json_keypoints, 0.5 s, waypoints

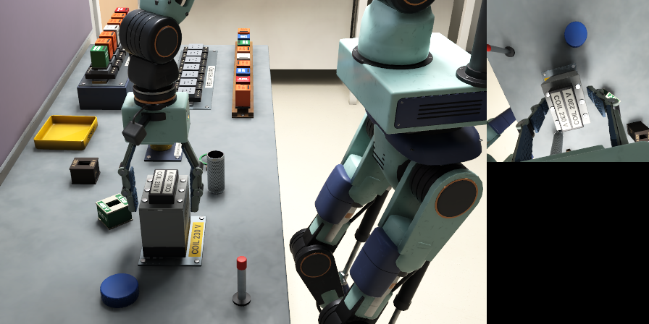R 488 181 877, 0 0 -100, 98 -20 0, 89. Base. Camera 527 1031 1451, -17 -84 -51, -98 20 0
{"arm": {"points": [488.4, 181.3, 997.0, 434.6, 192.1, 877.2, 541.3, 170.0, 876.9]}, "base": [0.0, 0.0, 0.000]}

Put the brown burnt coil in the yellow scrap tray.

{"arm": {"points": [489.0, 178.5, 1048.6, 445.2, 187.1, 928.8, 531.3, 169.2, 928.3]}}
